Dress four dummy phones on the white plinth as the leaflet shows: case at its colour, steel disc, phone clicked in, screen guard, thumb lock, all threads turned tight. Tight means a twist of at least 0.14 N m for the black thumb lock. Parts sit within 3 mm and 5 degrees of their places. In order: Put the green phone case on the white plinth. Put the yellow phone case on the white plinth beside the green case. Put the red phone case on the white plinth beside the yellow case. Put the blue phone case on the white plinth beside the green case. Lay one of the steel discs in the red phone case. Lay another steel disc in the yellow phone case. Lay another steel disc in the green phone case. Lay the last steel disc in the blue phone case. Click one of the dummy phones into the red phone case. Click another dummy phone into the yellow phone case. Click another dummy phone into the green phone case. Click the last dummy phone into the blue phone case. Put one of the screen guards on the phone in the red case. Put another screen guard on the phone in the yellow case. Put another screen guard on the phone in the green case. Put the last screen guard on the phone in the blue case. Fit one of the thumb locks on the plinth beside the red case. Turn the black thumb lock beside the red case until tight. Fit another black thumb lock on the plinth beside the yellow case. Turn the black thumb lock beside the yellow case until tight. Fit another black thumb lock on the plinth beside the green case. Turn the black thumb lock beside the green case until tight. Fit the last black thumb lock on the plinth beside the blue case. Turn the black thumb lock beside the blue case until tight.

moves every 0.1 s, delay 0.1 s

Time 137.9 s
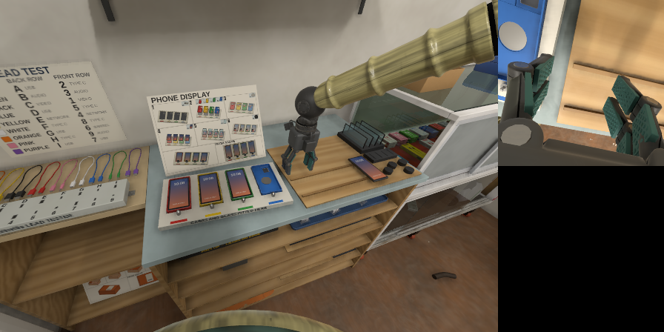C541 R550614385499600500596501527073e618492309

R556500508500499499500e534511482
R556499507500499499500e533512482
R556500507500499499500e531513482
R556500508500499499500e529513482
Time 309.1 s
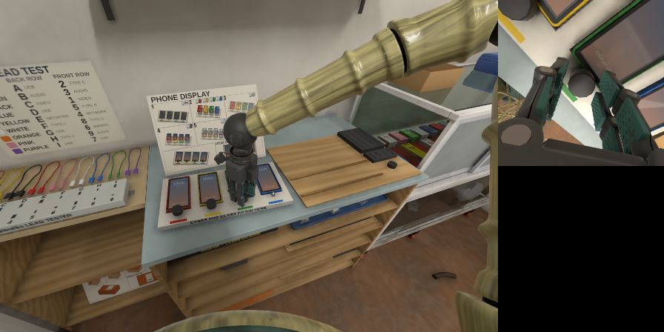C541 R495620356500600499546501589041e597501331

R500500500500445500500
R500501500500445500500e515525510
R500500500500446500500
R500500500499447500500e512523509
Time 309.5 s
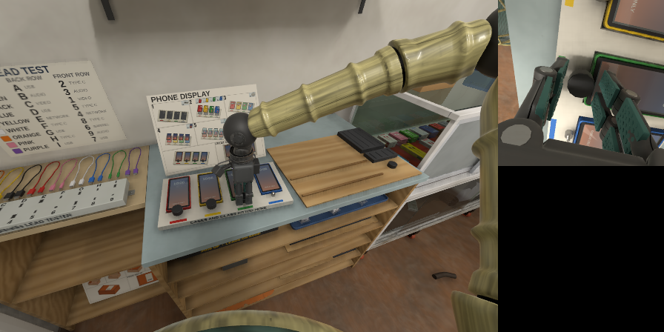C541 R495620356500600499466501594041e603511335

R499500500500448501500
R499501499500448501500e510521507
R500500499500448500500
R500500500500448500500e508519506
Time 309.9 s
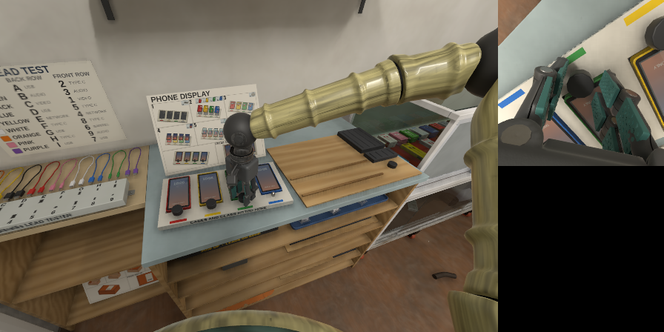C541 R495620356500600499410500543041e607520338

R499500500500448500500
R500501500500448500500e506518506
R500499500500448500500
R500500500499448500500e506518505
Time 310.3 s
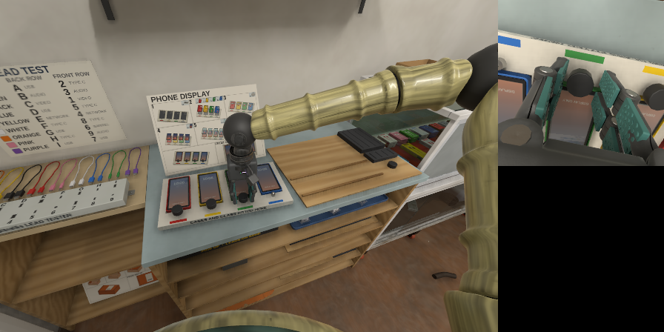C541 R495620356500600499406500466041e610527340

R499500500499448500500
R500501500500447500500e505518505
R500500499500453501500
R500500499500471501500
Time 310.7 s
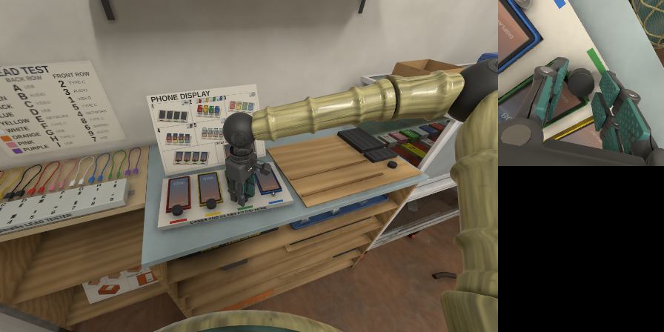C541 R495620356500600499455499411041e612534342

hold
hold
R500500500500501499485
R500500500
